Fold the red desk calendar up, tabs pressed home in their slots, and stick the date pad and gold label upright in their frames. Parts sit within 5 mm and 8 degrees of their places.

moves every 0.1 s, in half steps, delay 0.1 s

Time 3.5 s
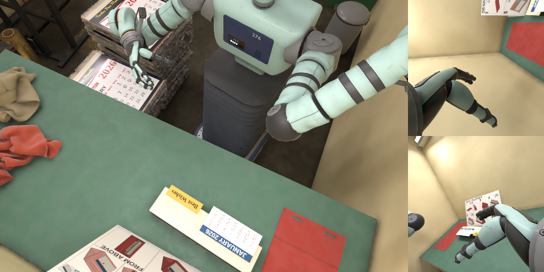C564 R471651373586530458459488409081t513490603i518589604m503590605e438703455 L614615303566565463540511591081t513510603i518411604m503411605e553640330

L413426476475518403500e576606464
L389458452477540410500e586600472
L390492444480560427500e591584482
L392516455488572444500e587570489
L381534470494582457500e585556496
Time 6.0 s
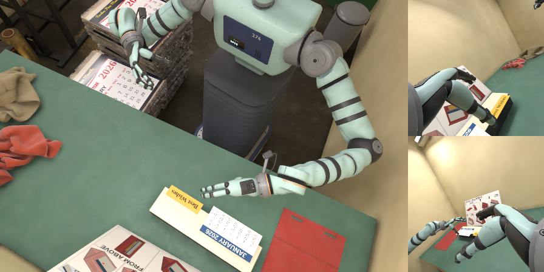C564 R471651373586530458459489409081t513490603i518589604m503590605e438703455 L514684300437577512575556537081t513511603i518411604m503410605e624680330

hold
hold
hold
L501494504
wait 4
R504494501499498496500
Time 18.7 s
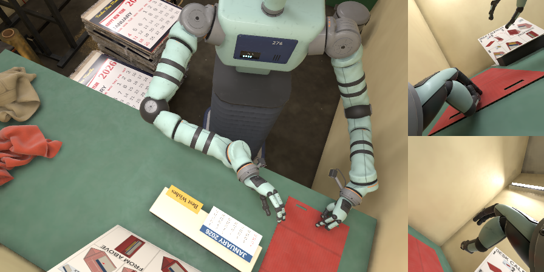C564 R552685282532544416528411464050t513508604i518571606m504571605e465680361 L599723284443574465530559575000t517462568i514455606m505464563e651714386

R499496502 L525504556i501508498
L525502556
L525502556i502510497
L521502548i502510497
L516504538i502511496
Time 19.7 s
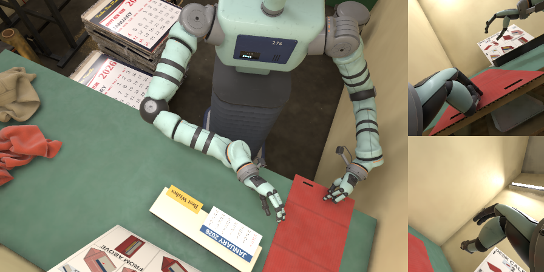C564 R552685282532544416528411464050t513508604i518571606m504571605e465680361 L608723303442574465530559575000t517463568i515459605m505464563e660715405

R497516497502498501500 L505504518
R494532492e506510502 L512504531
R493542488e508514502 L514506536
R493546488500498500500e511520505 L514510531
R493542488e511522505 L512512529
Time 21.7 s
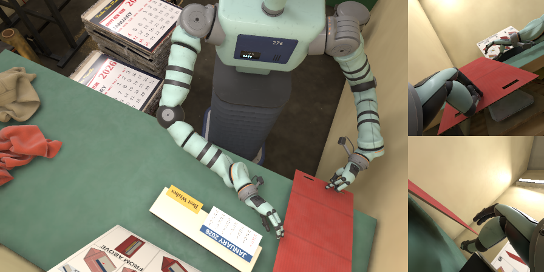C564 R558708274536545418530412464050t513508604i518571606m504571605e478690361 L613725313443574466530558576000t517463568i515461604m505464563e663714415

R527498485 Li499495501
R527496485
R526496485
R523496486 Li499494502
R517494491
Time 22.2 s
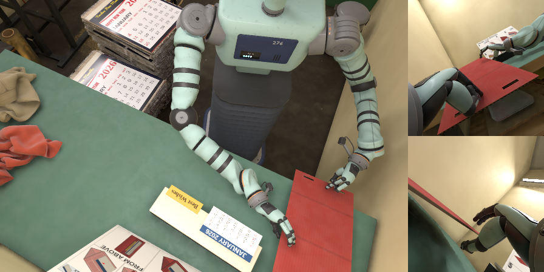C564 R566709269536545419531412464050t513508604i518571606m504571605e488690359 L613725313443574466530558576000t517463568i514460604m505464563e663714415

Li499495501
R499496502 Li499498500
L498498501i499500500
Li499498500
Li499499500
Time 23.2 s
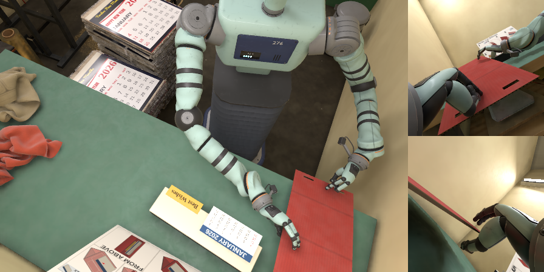C564 R568709268536546419531412464050t513508604i518571606m504571605e492689359 L613725313443574466530558576000t517463568i514458605m505464563e663714415

Li500502499
R499496504t500504500i500498500m500497500 Li500501499
Rt500506500i500496500m500495500 Li500502499
Ri500496500m500495500
Rt500505500i500495500m500495500 Li500502500
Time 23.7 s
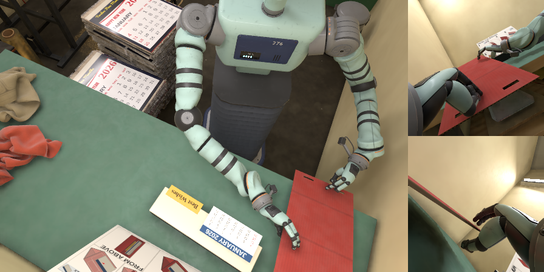C564 R568709268536545419531412464045t513511604i518569606m504569605e491688358 L613725313443574466530558576000t517463568i514458605m505464563e663714415

Rt500504500i500495500m500495500 Li500502500
Rt500504500i500495500m500495500 Li500502499
Rt500504500i500494500m500495500
Rt500504500i500494500m500495500 Li500502499
Rt500504500i500494500m500495500
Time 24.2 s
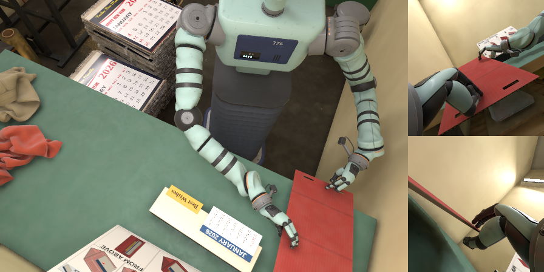C564 R568709268536545419531412464031t513517604i518561606m504561605e491688358 L613725313443574466530558576000t517463568i514460604m505464563e663714415

Rt499504500i500494500m500495500 Li500502500
Rt499504500i500494500m500495500
Rt500504500i500493500m500495500 Li500503499
Rt500499500i500493500 Li500501500
Rt501506499i500495498m500498499
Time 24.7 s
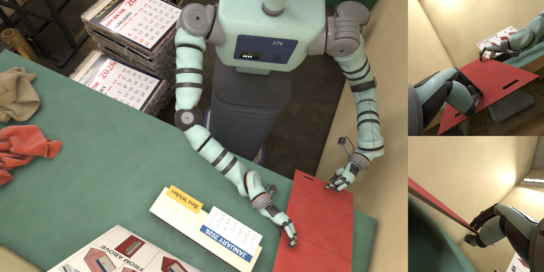C564 R568709268536545419531412464018t513522605i518552606m504554606e491688358 L613725313443574466530558576000t517463568i515461604m505464563e663714415

Rt502520493i499488494m500494497
Rt504532486i499481490m500491495
Rt504530485i499479489m500490495
Rt502521490i500478489m500491496
Rt502518492i501480491 Li500499500
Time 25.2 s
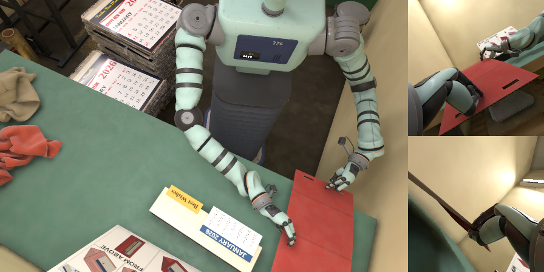C564 R568709268536545418530411465001t514534601i516547604m503549603e492688358 L613725313443574466530558576000t517463568i515461604m505464563e663714415

Rt502520491i500480490
Rt502522489i500480489
Rt501516493i500484492m501496498 Li499500500
Rt500513495i500486494m501497499
Li499498501
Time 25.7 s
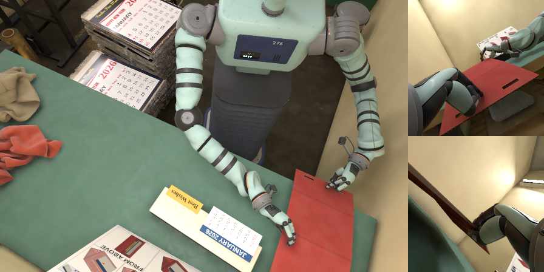C564 R568709268537544418530411465001t514533602i517546604m503547603e492689358 L613725313442574466530558576000t517463568i515461604m505464563e663714415

R498498499t500516493i499483492m500496498
Rt500513495i500485493m500497499
hold
Rt499517493i496484492m500497499
Rt499521489i493484491m500497498
R498498501t501524487i494481489m501495497
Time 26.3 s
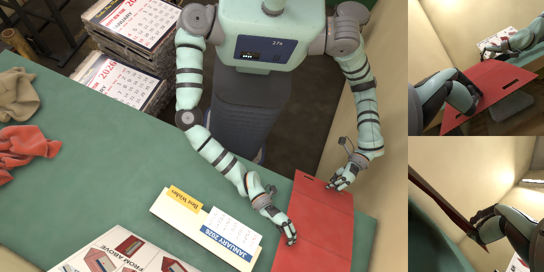C564 R568709268537544418530411465001t514532602i522546604m503546603e492689358 L613725313443574466530558576000t517463568i515460604m505464563e663714415

R496496501501500502500t502519491i499483491m501496498
Rt503522488i499480489m501494497
R496498499 L501488504
L503474509
Rt502522489m500495498 L503464518
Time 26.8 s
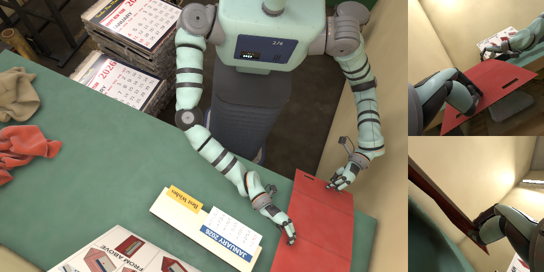C564 R568709268537544418530411466000t513533602i517545604m504546602e492689358 L613724313443574466530558576000t517463568i514460605m505464563e663713415

R497494503t502520490i499483490 L505458525
R496480507493496504500t501513495i499488494m499498500 L507456531e517482520
R495464511484492506500 L506456535e516482524
R493454515479488508500t502516494i500485494m500496499 L505456537i500501500e520478525
R492452514477488508500m500495498 L507458538e520476525
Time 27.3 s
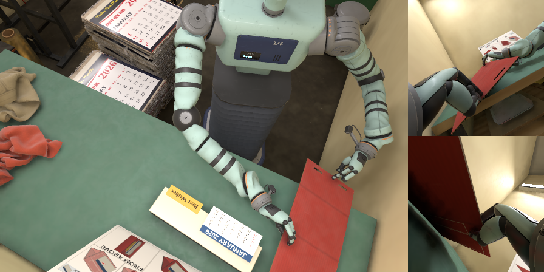C564 R568705268538541417534410471000t511534602i516544603m504546603e489687358 L615713320443574466530558576000t517463568i514459605m505464563e669708420

R490450512477488508500t503518492i501482491m500493497 L507462533e516480522
R490452514477488508500 L505470526e512484516
R487454515475488507500 L501482517e506490508
R483454516475486507500t504517493i500484492m501495498 Le500498500
R480456519474486509500t504520490i499482490m501493496
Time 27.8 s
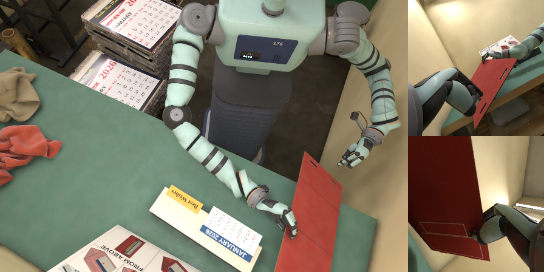C564 R565692271545525414542409496000t511534602i517543604m503545603e482681356 L617705327443574466530558576000t517463568i514460605m505464563e673703427

R478456518475488507500t504523488i499480489m501492496 L498496501
R475460520475488507500t504524487i499479488m501491495
R475460522475486507500t505525487i498478488m500490495
R474460524475486507500
R473462521475488507500
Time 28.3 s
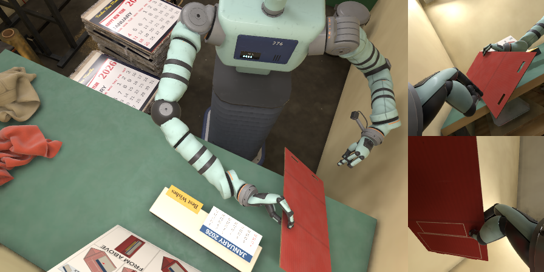C564 R560681276554508416548415523000t511535602i517543605m504545604e474673355 L617705327443574466530558576000t517463568i514460605m505464563e673703427

R473464519477488508500
R478468516479490506500
R486478511488494505500
Rt504521490i498482489m503493496
Rt503517493i499484491m503494497
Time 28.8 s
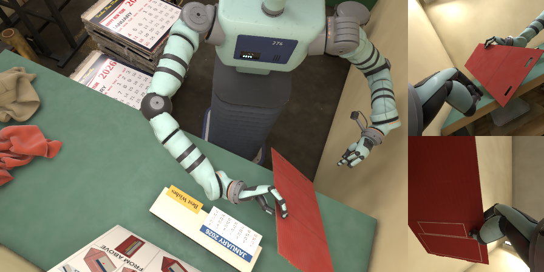C564 R554673280561496421550424542000t511534602i518543605m501544604e469667356 L617705327443574466530558576000t517463568i514460605m505464563e673703427

R499496504498500499500
hold
hold
B497493497
B493481490
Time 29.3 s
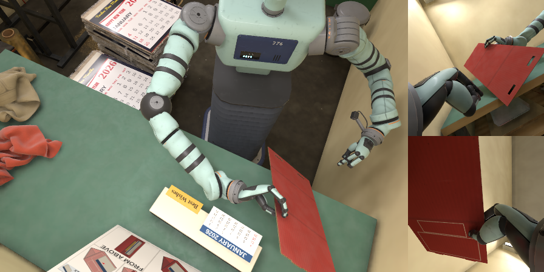C564 R554673281561496421550425543000t512534603i517543605m504545604e468667356 L617705327443574466530558576000t517463568i514460605m505464563e673703427

B488468483
B483457478
B480450474
B479447473
B480450474
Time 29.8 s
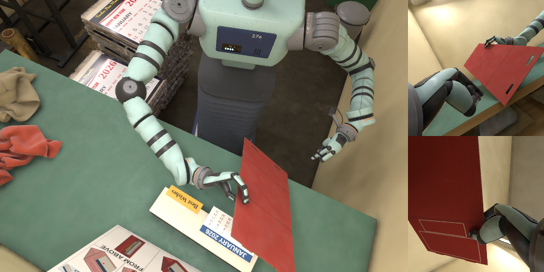C564 R525673290556496417553425539000t512534603i517543605m504544604e445667372 L591705333441574470535558573000t517463568i514460605m505464563e654703428

B482456477
B487466482
B492479489
hold
B499498499
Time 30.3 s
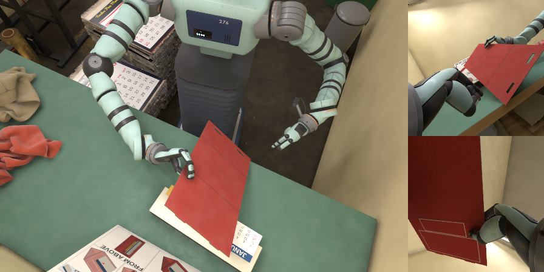C564 R494672305549495413555424535000t512534603i517543605m504544604e421667390 L563704342439575474541558570000t517463568i514460605m505464563e633703431

B500499499
Rt504520491i499482490m500493496 B499498499
Rt504523489i499480489m500492496 B499497498
Rt505526486i499478487m500491495 B499496498
Rt504526486i498478487 B498495498
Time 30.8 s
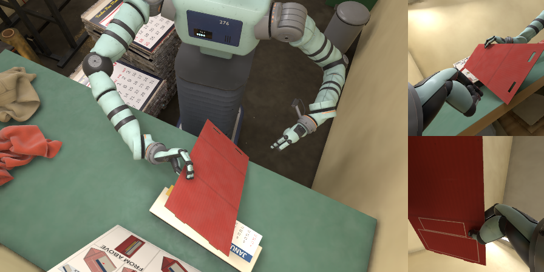C564 R493673305549496413556425535000t512534603i518543605m504544604e419667392 L562705342438574475541558570000t517463568i514460605m505464563e632703432

Rt503522489i498480489m501492495 B497494497
Rt503516493i499483491m501494496 B498493496
B498492496
R495498503 B497492496
Rm501494497 B496492496
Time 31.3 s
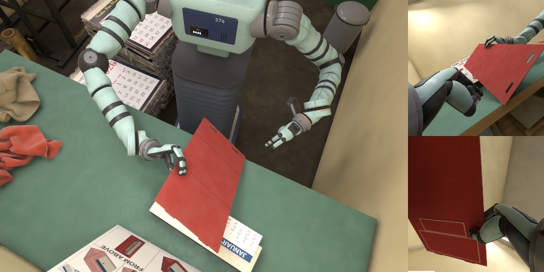C564 R488673307548496412556425534000t512534603i517543605m503544604e415667395 L558705343438574475542558570000t517463568i514460605m505464563e628703432

B496491495
B497490495
B497490495
B496490495
B496490495
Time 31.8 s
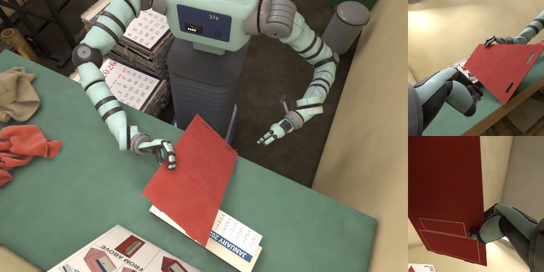C564 R481673311546496411557425533000t512534603i517543605m503544604e410667400 L551705346437574476543558569000t517463568i514460605m505464563e624703433

B496491495
B496491495
B497490495
B497490495
B496491495
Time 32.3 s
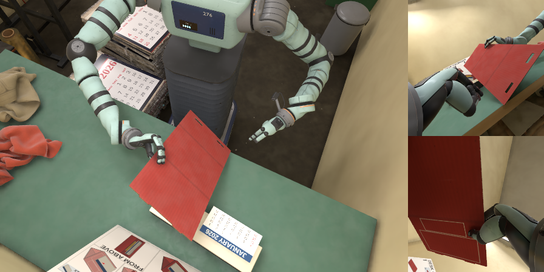C564 R473673315544496410558425532000t512534603i517543605m503544604e403667407 L544705349437574478544558568000t517463568i514460605m505464563e617703435

B497492496
B497492496
B497493496
B498494497
B498494497
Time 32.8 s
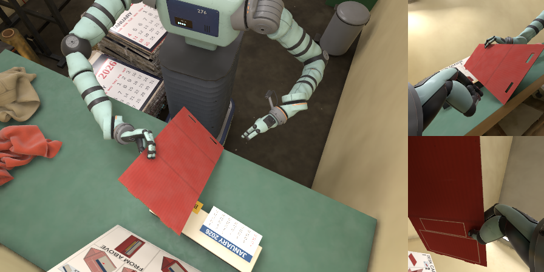C564 R467673318543496410558425531000t512534603i517543605m503544604e399667410 L538705351437574479545558568000t517463568i514460605m505464563e614703436

B498495497
B498496498
B499497499
B499498499
Rt502516493
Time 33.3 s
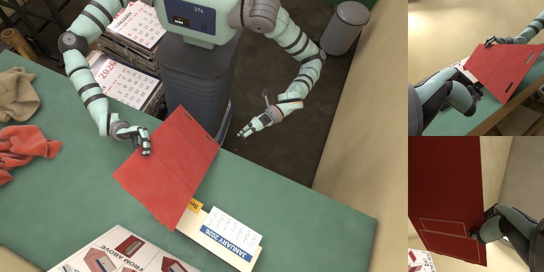C564 R464673321542496409558425531000t512534603i517543605m503544604e397667413 L535705352436574479546558567000t517463568i514460605m505464563e612703437

hold
hold
B500499500
hold
B500499499
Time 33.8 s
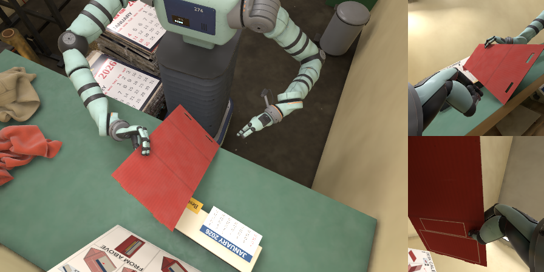C564 R463673321542496409558425530000t512534603i517543605m503544604e396667413 L535705352436574479546558567000t517463568i514460605m505464563e611703437

B499498499
B499498499
B499498499
B499497498
B499497498
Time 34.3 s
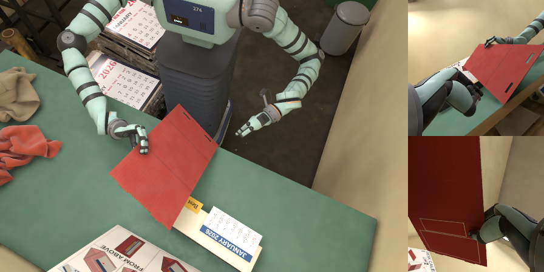C564 R462673322542496409558425530000t512534603i517543605m503544604e395667414 L534705353436574480546558567000t517463568i514460605m505464563e610703437

B499497499
B499497499
B499496498
B499496498
B498496498
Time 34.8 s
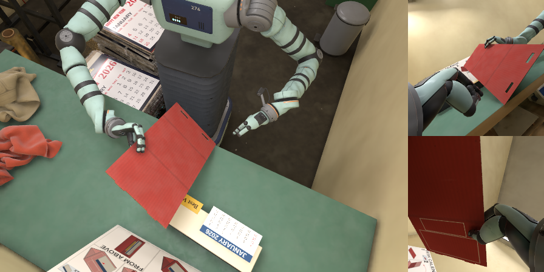C564 R459673323541496409559425530000t512534603i517543605m503544604e393667416 L531705354436574480547558567000t517463568i514460605m505464563e609703437

B498496497
B498495497
B498495498
B498495498
B499495497
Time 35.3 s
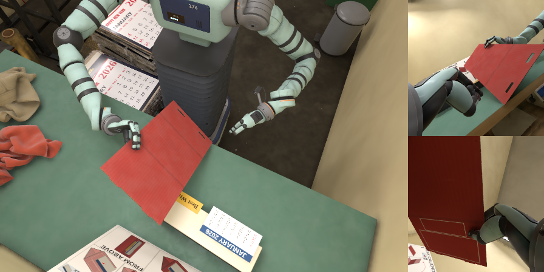C564 R456673325540496409559425529000t512534603i517543605m503544604e391667419 L528705355436574481547558566000t517463568i514460605m505464563e606703438

B499495497
B498495498
B498495498
Rt501516494m501493496 B498495497
B501504502
